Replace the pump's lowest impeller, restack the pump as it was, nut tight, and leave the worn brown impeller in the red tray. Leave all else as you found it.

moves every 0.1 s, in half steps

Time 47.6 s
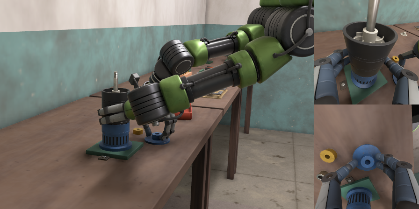C513 R503582517504600497581496441040t500471645i512528647m488528647e588502548 L476562494437534570574500567069t500543645i512457646m488457646e574504452

L502458500
R504498501 L504448501
L502440500
L504438501
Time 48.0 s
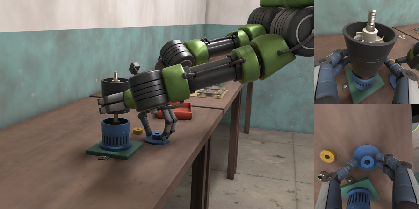C513 R503582517504600497581496441040t500471645i512528647m488528647e588502548 L476555494437535570574500567069t500543645i512457646m488457646e577504453

L504436501
R502496500 L502436500
R502486500 L502436500
R502470500 L504436501
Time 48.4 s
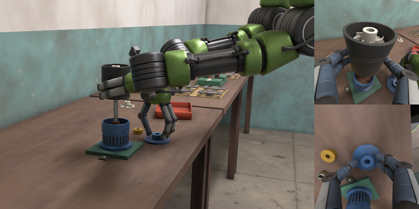C513 R503581517504600497581496441040t500471645i512528647m488528647e588502549 L476545494437535570574500567069t500543645i512457646m488457646e581504453

R500446500498502502500 L504436503
R498428498498504502500t500504500i500496500m500496500 L504436503
R495420495493510505500t500503499i500498499m500497499 L504436503
R491426492488518508500t500506499i500495499m500494499 L502436500
